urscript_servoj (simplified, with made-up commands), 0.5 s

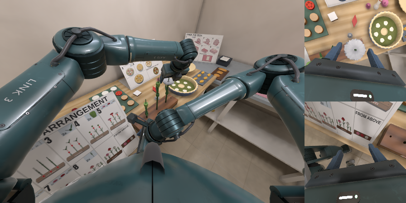R joints 93 20 -110 131 -120 49 39, 272 59 120, 7 50 -87, 99 -13 1, 79. L joints 103 -11 -106 60 -100 78 88, 576 -87 220, 48 13 -87, 26 -97 0, 78. Torso joints 455. Base. Head 0 46. Camera 110 0 534, 70 0 -72, 0 -100 0
right: servoj([1.6239, 0.3459, -1.9283, 2.2868, -2.1024, 0.8497, 0.6851])
right: rq_move(73)
left: servoj([1.7954, -0.1888, -1.8534, 1.0482, -1.7441, 1.3687, 1.5382])
left: rq_move(75)
set_torso([0.455])
set_base([0.000, 0.000, 0.0000])
set_head([0.0015, 0.8008])

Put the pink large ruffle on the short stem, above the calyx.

right: servoj([1.6224, 0.3449, -1.9293, 2.2854, -2.1042, 0.8495, 0.6853])
left: servoj([1.9111, -0.0503, -1.8040, 1.1898, -1.6832, 1.3784, 1.4200])
